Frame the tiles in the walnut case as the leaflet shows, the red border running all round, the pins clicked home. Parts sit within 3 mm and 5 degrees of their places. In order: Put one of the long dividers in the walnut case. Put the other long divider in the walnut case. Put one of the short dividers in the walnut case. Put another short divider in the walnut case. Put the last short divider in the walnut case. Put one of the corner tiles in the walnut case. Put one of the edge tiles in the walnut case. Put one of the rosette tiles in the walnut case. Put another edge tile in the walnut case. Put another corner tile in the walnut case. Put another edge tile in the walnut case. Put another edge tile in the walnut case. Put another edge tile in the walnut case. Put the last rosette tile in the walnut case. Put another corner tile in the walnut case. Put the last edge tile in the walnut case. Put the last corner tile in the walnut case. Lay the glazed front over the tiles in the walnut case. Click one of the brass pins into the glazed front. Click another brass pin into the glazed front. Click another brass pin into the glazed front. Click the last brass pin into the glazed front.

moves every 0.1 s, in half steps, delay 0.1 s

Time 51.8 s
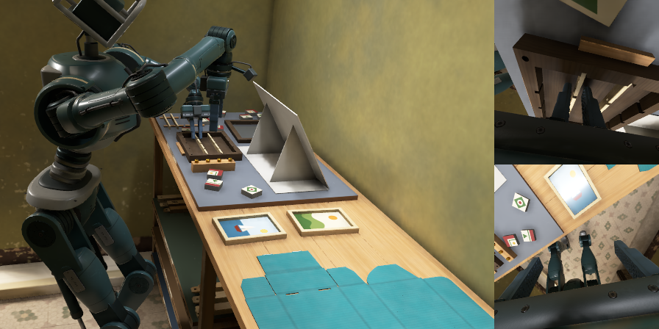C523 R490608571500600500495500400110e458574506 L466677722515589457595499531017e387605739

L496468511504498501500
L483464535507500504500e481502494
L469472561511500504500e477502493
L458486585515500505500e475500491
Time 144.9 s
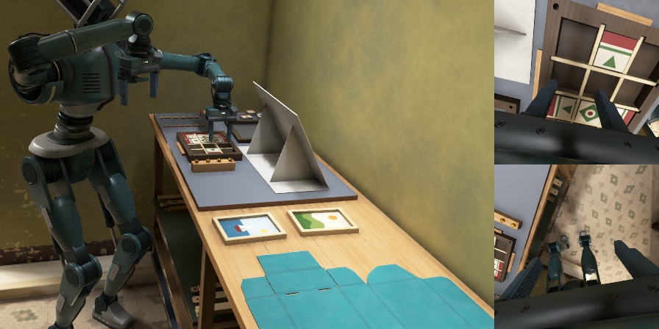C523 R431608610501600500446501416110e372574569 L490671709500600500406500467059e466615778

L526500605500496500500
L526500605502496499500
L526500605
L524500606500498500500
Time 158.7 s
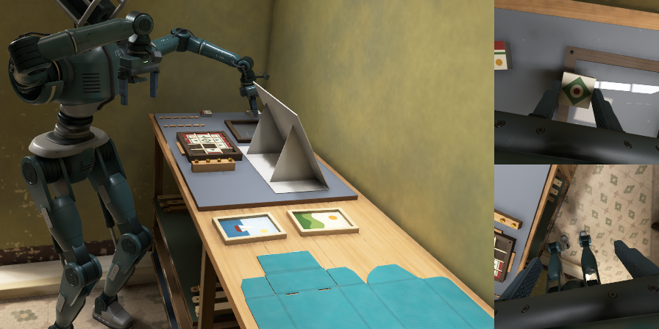C523 R431608610500600500446500416110e372574569 L521667790527596506520501402047e435594802

L455500399
L455500401500496500500
L455500399
L455500399498496501500
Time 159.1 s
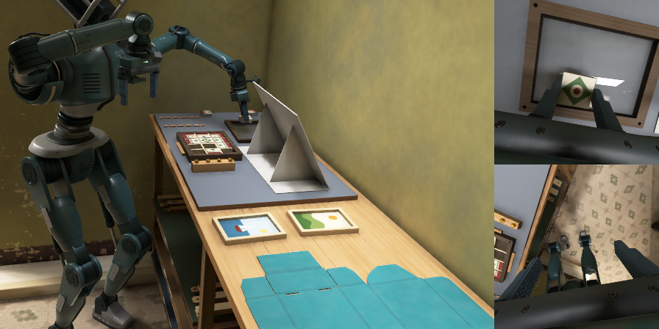C523 R431608610501600500446500416110e372574569 L511667768526596507522501403047e435593802

L455502401
L455500399498496501500
L455500399500496500500
L455500399500496500500
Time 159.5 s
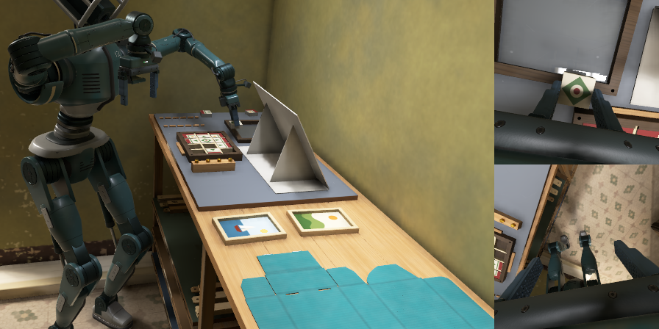C523 R431608610501600500446500416110e372574569 L501667746526596507525500403047e441597800

L457500398
L457502400499498503500
L455502401499496503500
L455500399498496501500e569552440
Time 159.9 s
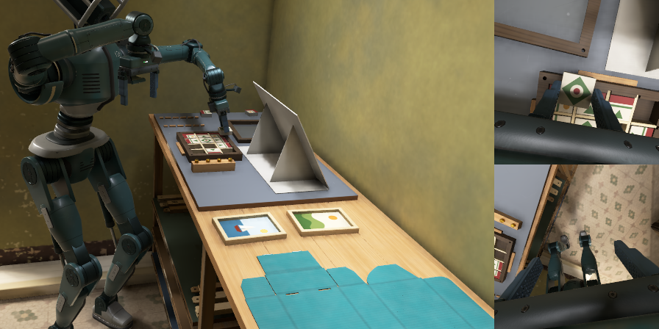C523 R431608610501600500446500416110e372574569 L491667724525597507527500404047e454608791

L456502403500496500500e568550432
L458502409500496500500
L463506426
L477508449
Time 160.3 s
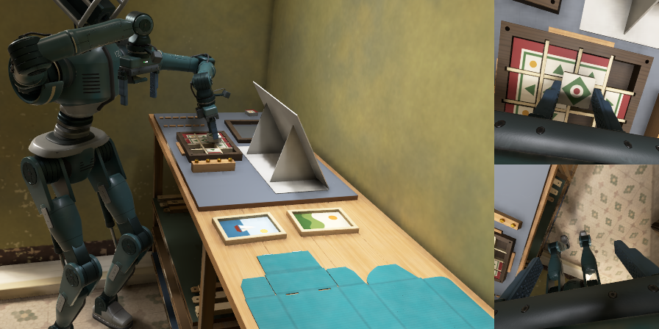C523 R432608610501600500446500416110e372574569 L483668706525597508530500405047e465616779

L489508474
L495504491
hold
hold
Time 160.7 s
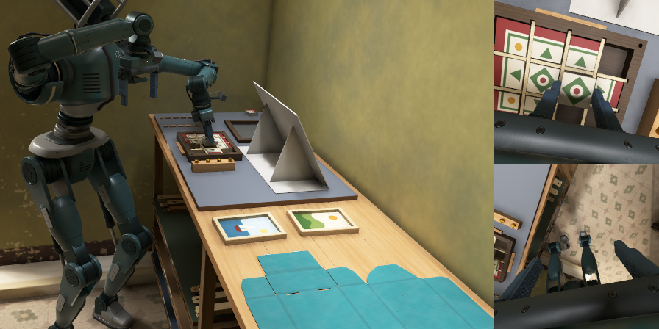C523 R431608610501600500446500416110e372574569 L480669701525597507530500405047e469620772

L500500500500498500500
hold
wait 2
L502502499
L503506501
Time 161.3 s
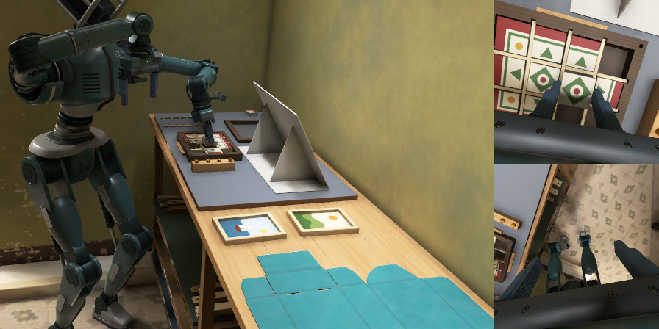C523 R431608610501600500446500416110e372574569 L480669701525597508531500405047e469620772

L501510502
L500512500
L500512500
L500510500
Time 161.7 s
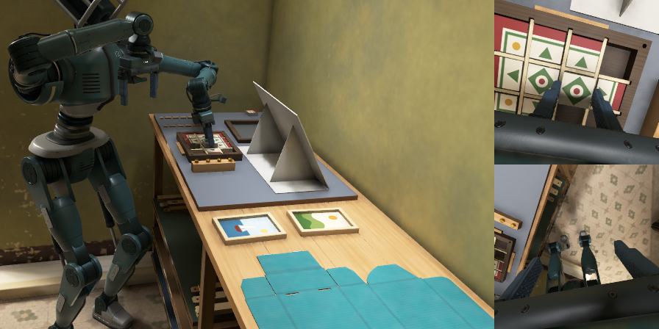C523 R431608610501600500446500416110e372574569 L481671701524597508531500405047e469621772

L500510500
L500510500
hold
hold
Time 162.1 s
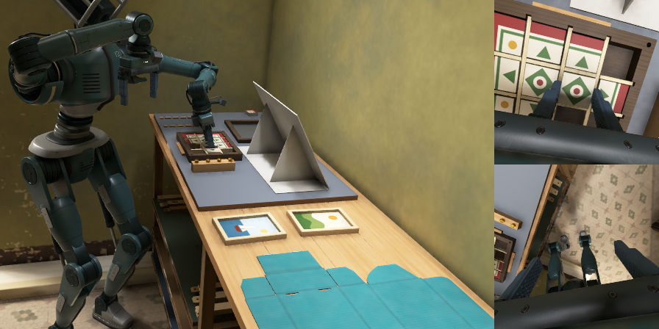C523 R431608610501600500446500416110e372574569 L481674702525597508531500405047e469622772

L500500500500500500512
hold
hold
hold
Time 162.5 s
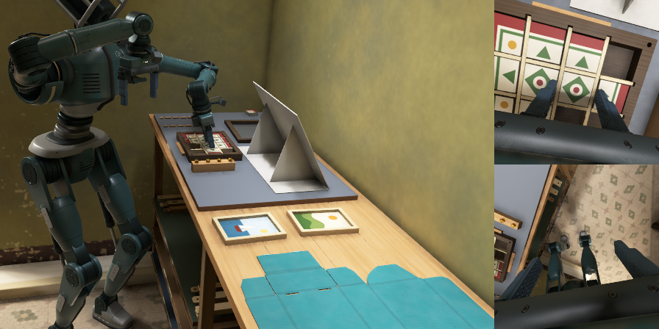C523 R431608610501600500446500416110e372574569 L481674702525597508531500405059e469622772

hold
L502494506
L506484517
L512482544
L522488575499498498500
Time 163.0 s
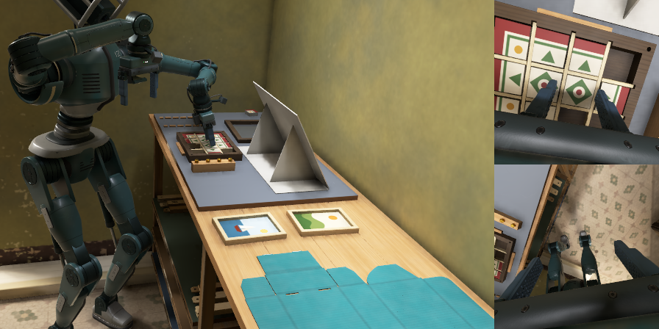C523 R431608610501600500446500416110e372574569 L482672704525597508531500405059e468620774

L528494598
L531498603500496500500
L532500605
L531500603500496500500
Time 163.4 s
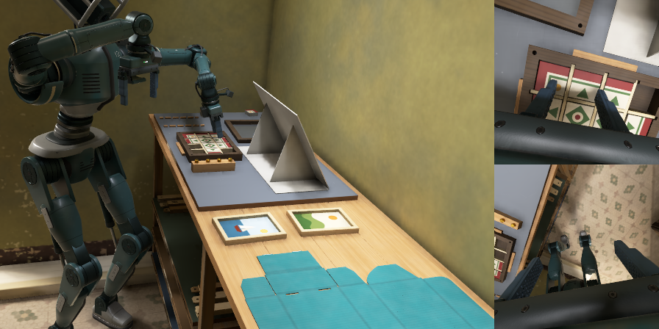C523 R431608610501600500446501416110e372574569 L488670725525596508533499406059e455609790

L530500604
L531500603500498500500
L532500605500496500500e439458526
L530500606
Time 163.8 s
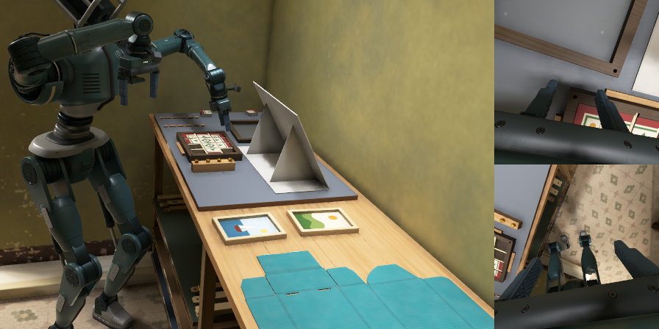C523 R431608610501600500446501416110e372574569 L496670751525596509535500406059e437594801

L532500605500496500500
L532500605
L532500605502498499500
L532500605502498499500
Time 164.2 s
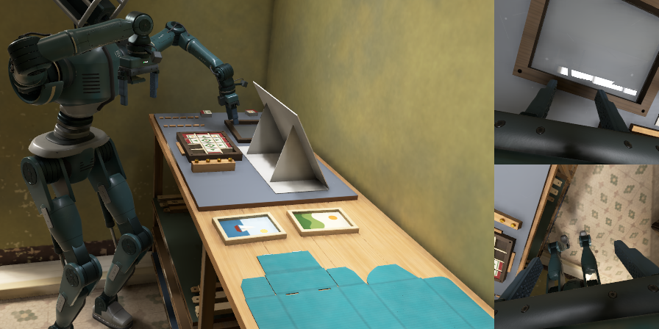C523 R431608610501600500446501416110e372574569 L503670774525596510537500407059e429588803

L530500606500496500500e487500504
L531500603
L531500603500498500500
L531500603502498499500
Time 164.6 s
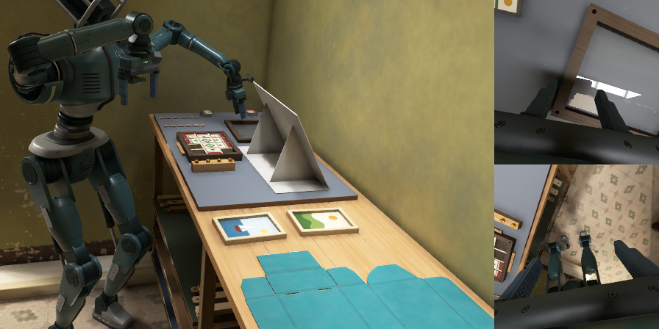C523 R431608610501600500446501416110e372574569 L510670797524597510539500408059e428589804

L532500605502496499500
L531500603
L531500603500498500500
L530502600500498500500
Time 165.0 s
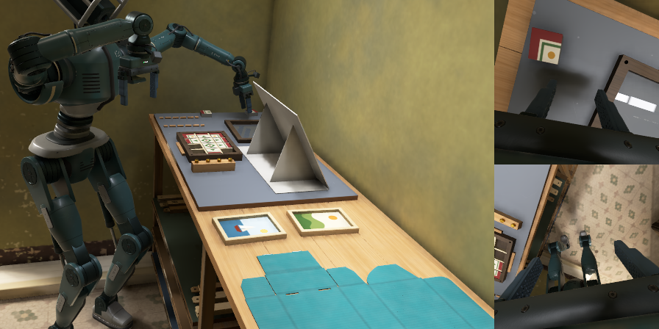C523 R431608610501600500446501416110e372574569 L517670819524597511541500409059e433593803

L525502584
L519500559502498499500
L511500532
hold
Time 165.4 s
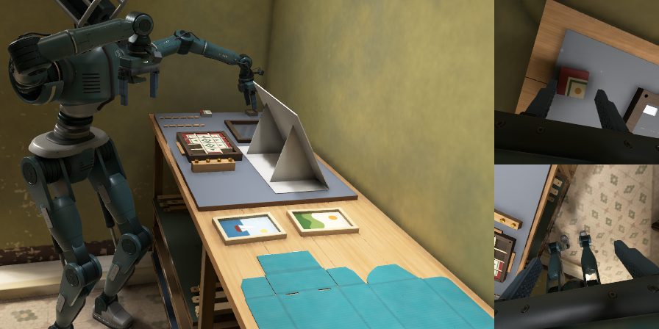C523 R431608610501600500446500416110e372574569 L521671833524597511542500409059e440598801

hold
hold
hold
L501512502
L499526503
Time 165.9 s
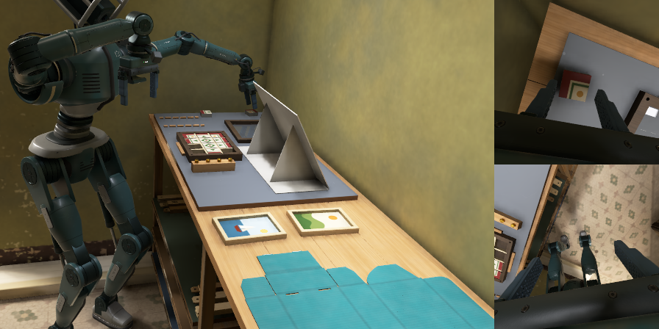C523 R431608610501600500446500416110e372574569 L521671833524596512542501409059e440598800

L499534503
L499530503
L500518500
hold
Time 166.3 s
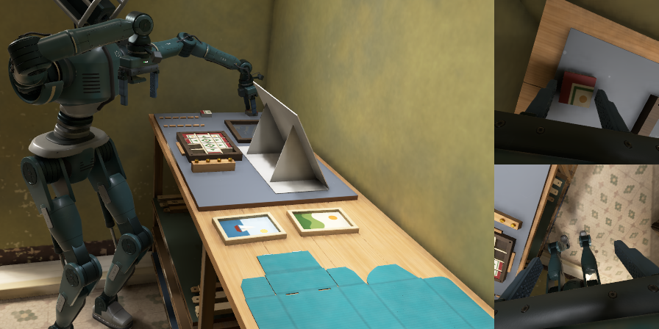C523 R431608610501600500446500416110e372574569 L521677834524596512542501409059e442600800

hold
hold
L498500501500500500460
L500500500500500500460
L500500500500500500460
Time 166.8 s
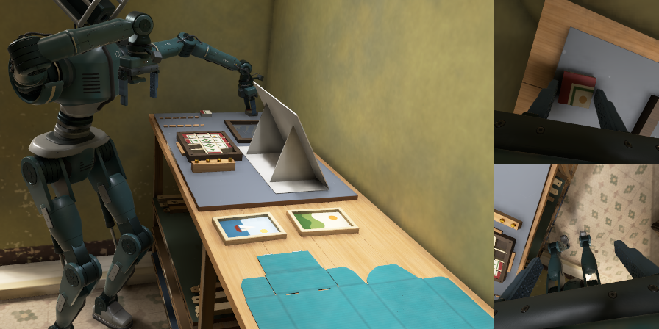C523 R431608610501600500446500416110e372574569 L520677834524596512542501409048e442600800

L500500500500500500460
L500500500500500500490
L500500500500500500490
L500492500500500500490
L499478498
L494462483500506500500e475490512
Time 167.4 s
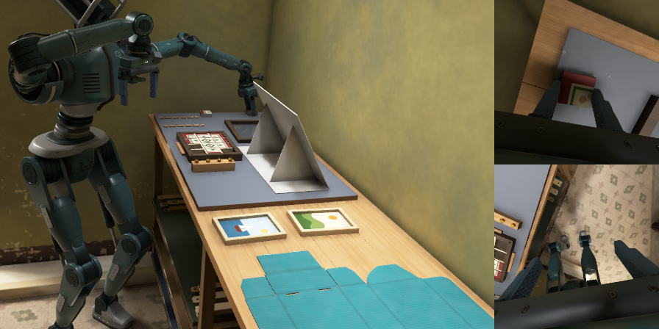C523 R432608610501600500446500416110e372574569 L520676834524596512542501409047e441599800

L487450454500516500500e457476518
L477456428500526500500e447466519
L467476406500534500500
L466492395498538501500
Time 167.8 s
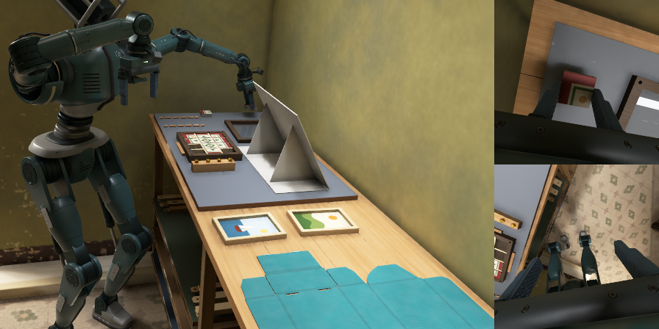C523 R431608610501600500446500416110e372574569 L518668825525596510532501405047e434595803

L465498393498538501500
L467500391500538500500
L467502391500538500500e474488504
L469502390498538501500e484498503
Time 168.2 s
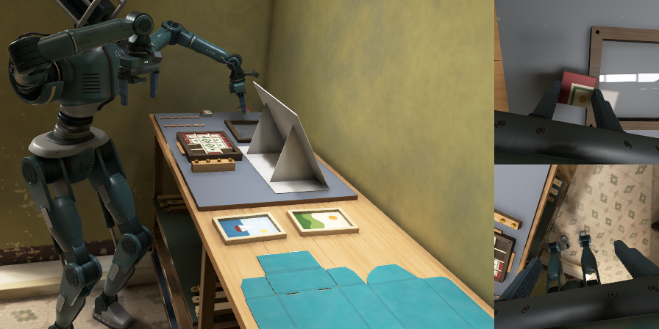C523 R431608610501600500446500416110e372574569 L509667799527596502501502400047e424588805

L469500392498538501500
L471500392498538501500
L475500390500538500500
L479500389500538500500
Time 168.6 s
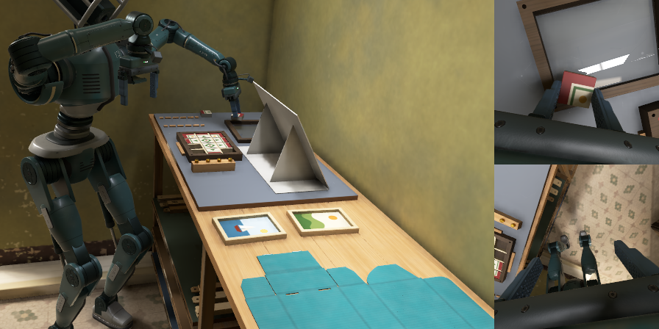C523 R431608610501600500446500416110e372574569 L504667778526596494476501403047e423587805

L481500389499538503500
L485500389499538503500
L489500390500538500500
L493500387500540500500
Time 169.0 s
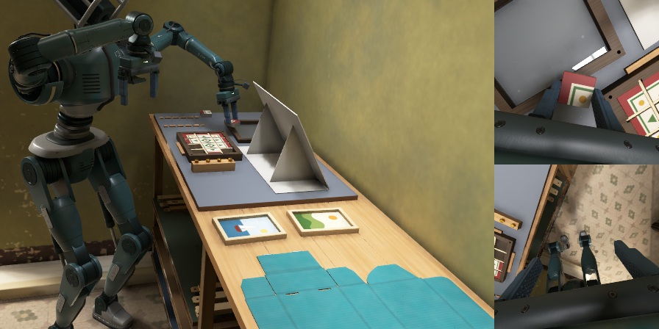C523 R431608610501600500446500416110e372574569 L499667751522597487447501415047e433592803

L495500388500538500500
L498500389498538501500
L497500387498538501500
L500500389499538498500
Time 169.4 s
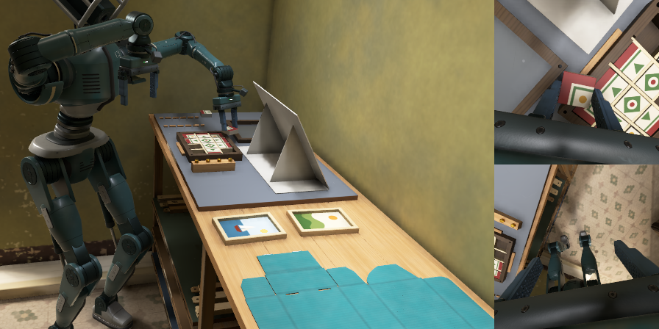C523 R431608610501600500446500416110e372574569 L498668730518597481427500432047e444599799

L500500389499538498500
L501500392498536501500e571544435
L501502399498534501500e564538431
L501504418497528499500
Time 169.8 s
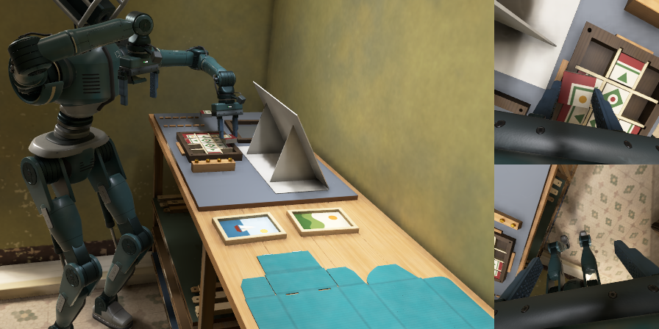C523 R431608610501600500446500416110e372574569 L498668706512597477411500455047e459611786

L499508446498518501500
L501506472500510500500
L501504489
hold
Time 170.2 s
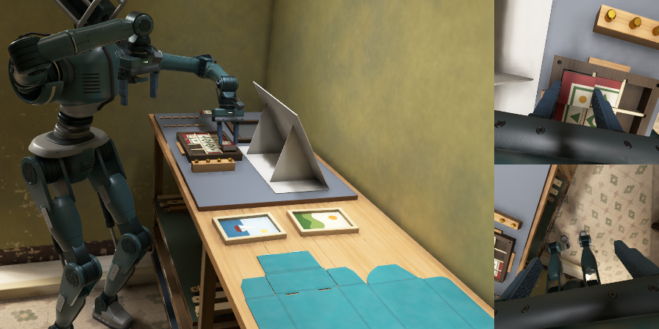C523 R432608610501600500446500416110e372574569 L498669693508596475405500469047e467616777

hold
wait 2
L501498502
L501498504
L504502505
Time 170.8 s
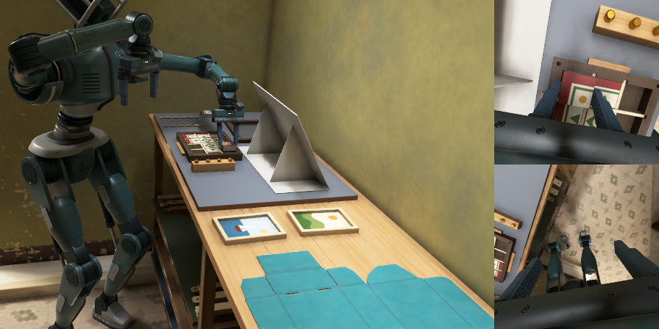C523 R431608610501600500446500416110e372574569 L498669693508596475405500470047e467616777

L503508501
L500512500
L498512501
L500510500
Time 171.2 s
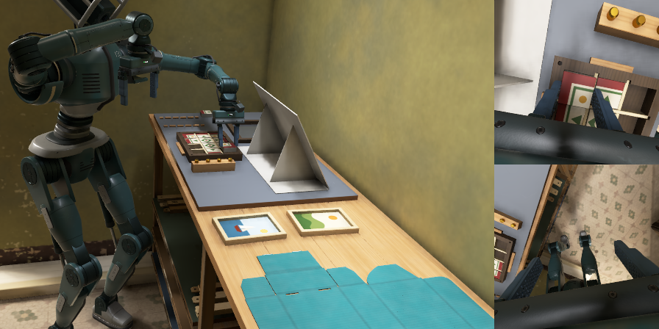C523 R431608610501600500446500416110e372574569 L498671693508596475405500469047e467617777

L500510500
L500508500
L500504500
hold
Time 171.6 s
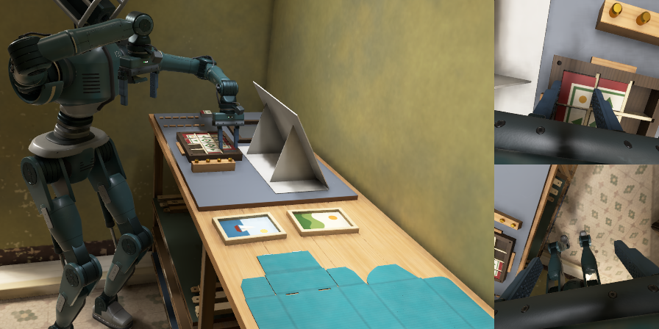C523 R431608610501600500446500416110e372574569 L498673693508596475405500469047e467617777

hold
L500500500500500500512
hold
hold
hold
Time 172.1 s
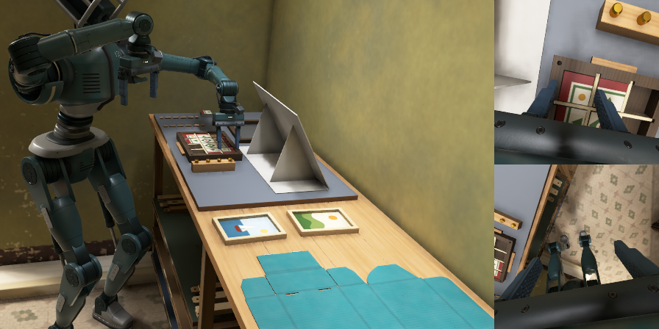C523 R431608610501600500446500416110e372574569 L498673693508596475405500469059e467617777

L499498503500498500500
L495492512502494499500
L493484530502490499500
L486486561503480501500
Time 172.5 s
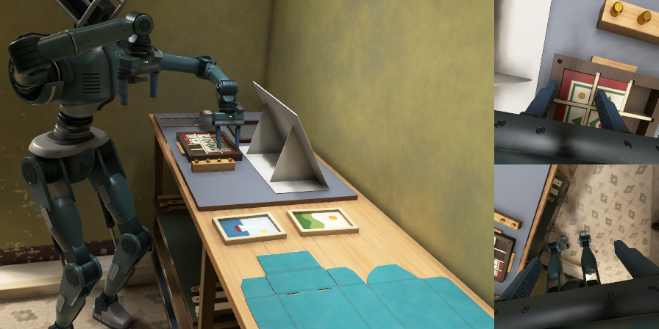C523 R432608610501600500446500416110e372574569 L498672695509597476406501467059e465616779

L480492588505468503500
L476498602508464504500
L475500605506462504500
L473502605506462504500
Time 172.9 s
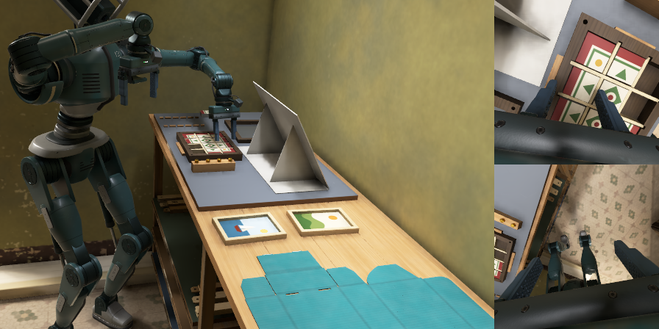C523 R431608610501600500446500416110e372574569 L494670714512598482416501446059e453606793

L473502605506462504500
L473502605504462505500
L474500607504462505500e420448532
L472500608504462505500
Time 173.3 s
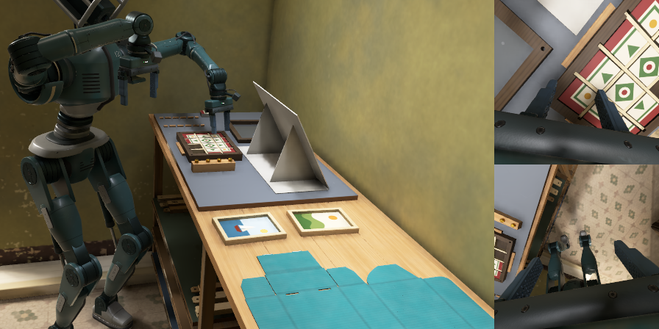C523 R431608610501600500446501416110e372574569 L488671737513598489435500424059e435593802

L473500604504464505500
L473500605504464507500
L473500605504462507500
L473500604504462507500e442470502
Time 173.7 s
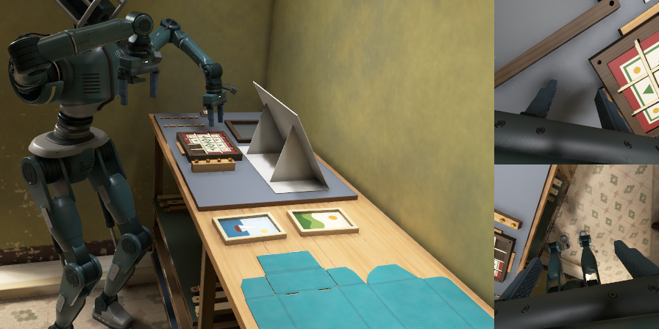C523 R431608610501600500446501416110e372574569 L482670760512599495458500409059e420584805

L473500605502462508500e444478501
L473500605502462506500e449482500
L473500604502464506500
L473500604502464508500
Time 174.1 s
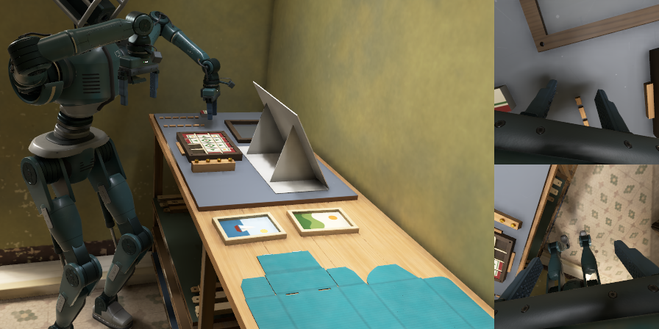C523 R431608610501600500446500416110e372574569 L476670783508600499486500401059e408579805

L473500604501462508500
L473500604500464506500
L475500597500466506500e479504500
L480500574499472504500
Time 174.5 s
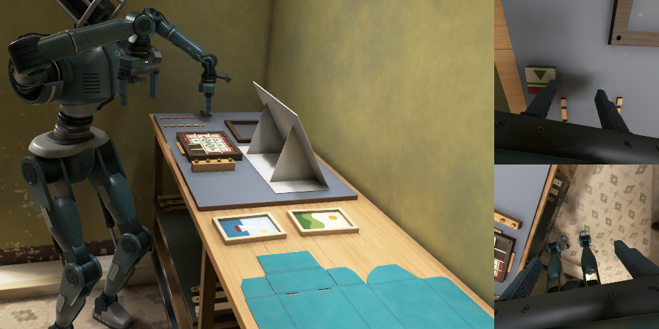C523 R431608610501600500446500416110e372574569 L470670806503600501513500401059e403578805

L488500548501482502500
L493498525501492502500
hold
hold
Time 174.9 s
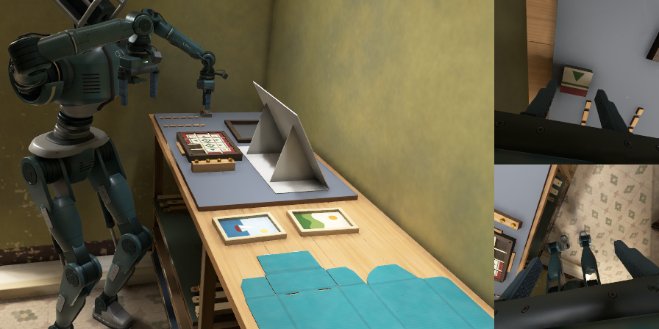C523 R431608610501600500446500416110e372574569 L468670815501600501525500403059e402579805

hold
hold
L502514499
L502528499
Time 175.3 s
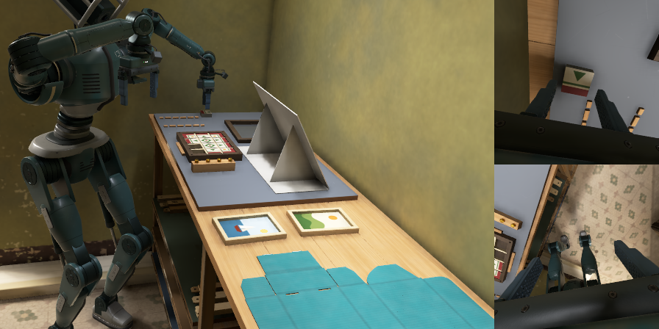C523 R431608610501600500446500416110e372574569 L468670815501600501525501403059e402579805

L500534500
L500532500
L500518500
L500506500
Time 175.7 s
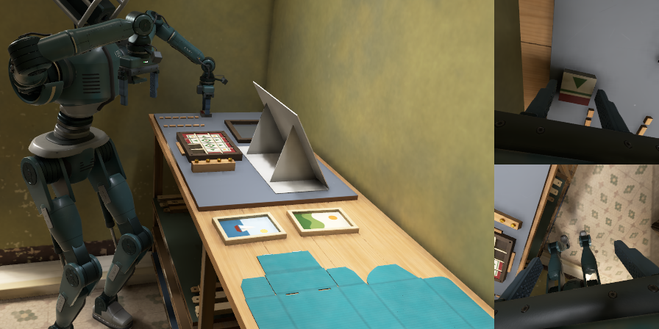C523 R431608610501600500446500416110e372574569 L468677815500600501525501403059e406581805

hold
hold
L502500499500500500460
L500500500500500500460
L500500500500500500460
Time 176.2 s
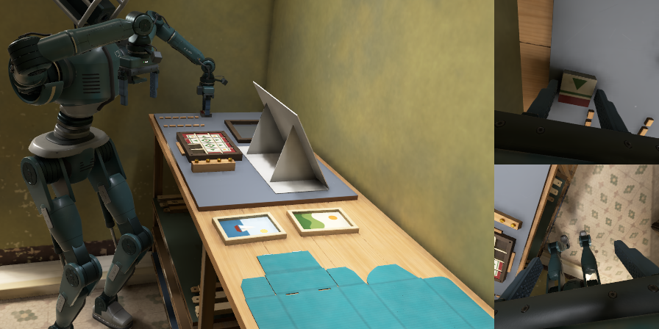C523 R431608610501600500446500416110e372574569 L468678815500600501525501403052e406581805

L500500500500500500460
L500498500500500500490
L500484500500500500490
L500470494500500500490
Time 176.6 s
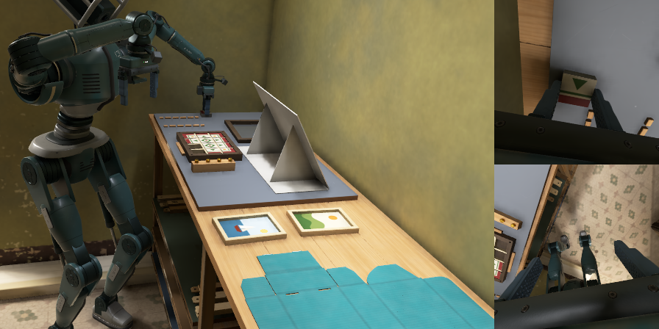C523 R431608610501600500446500416110e372574569 L468677815500600501525501403047e406581805

L498456469e481482494
L499450439e480476492
L499466414502498499500e491474490
L498488398e508482493
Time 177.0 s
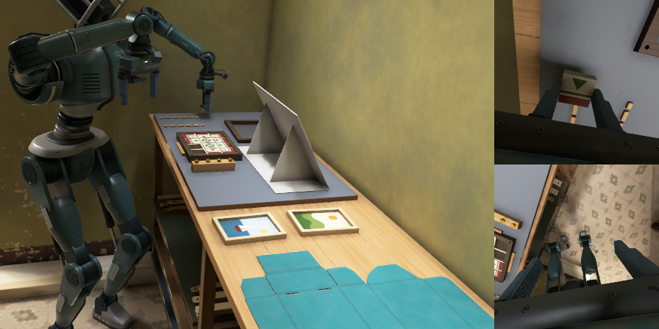C523 R431608610501600500446500416110e372574569 L468668803501600501525501403047e402575804

L500498391e520490496
L500500389498498501500e527494498
L498502391e534500500
L499500393e542508501
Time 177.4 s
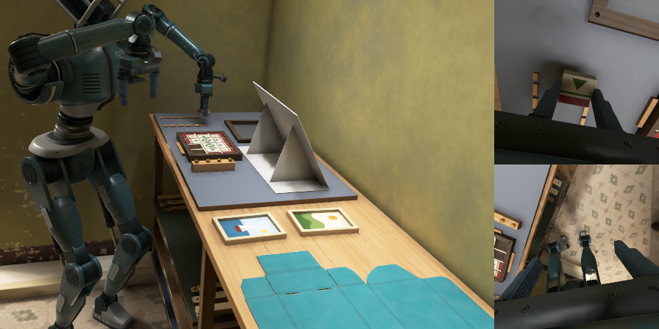C523 R431608610501600500446500416110e372574569 L468668779501600501526501404047e408574803

L500500391500498500500e551516502
L500500391
L500500391498498501500
L498500391498498501500
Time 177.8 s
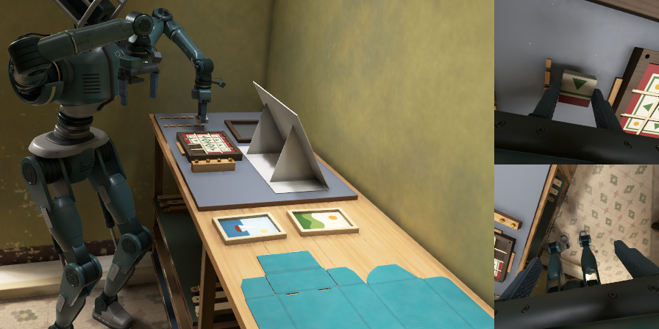C523 R431608610501600500446500416110e372574569 L468668758501600501527501404047e417577803

L498500389
L500500391500498500500
L501500392
L500500391
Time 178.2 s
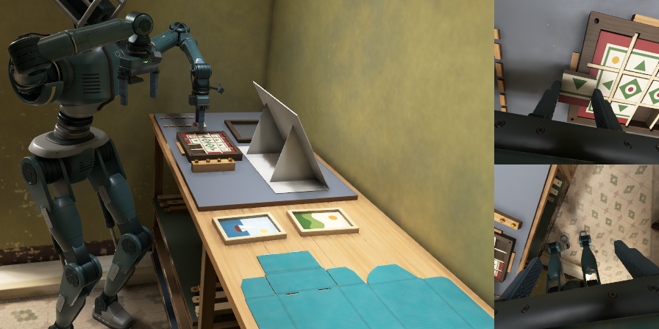C523 R431608610501600500446500416110e372574569 L467668732500600501528501404047e441595799

L500500389498498501500
L500502391e594606421
L499502393497498499500e584590408
L498502402
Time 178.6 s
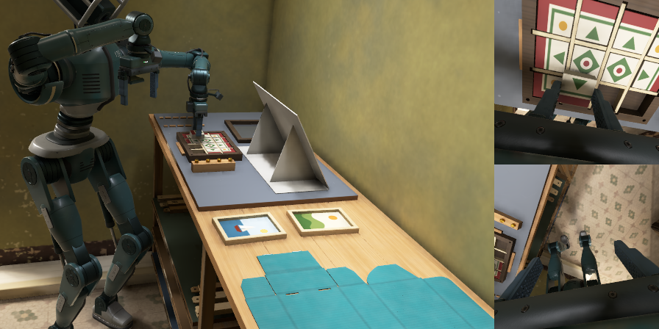C523 R432608610501600500446500416110e372574569 L467668708500600500530500405047e462617783

L498506429500498500500
L498508456
L500506481
L500502494498500501500
